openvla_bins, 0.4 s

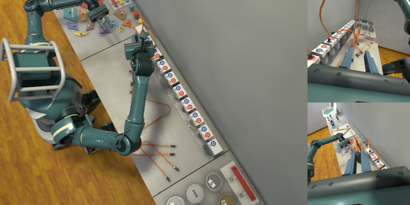R -73 -269 981, -18 -69 70, 98 -16 9, 13. L -258 -424 1326, 57 82 -1, -81 56 -20, 30. Base. Camera 1429, 4 -29 -96

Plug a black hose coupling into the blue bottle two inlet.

132 127 125 128 129 129 1 128 128 128 128 128 128 71 128 128 128
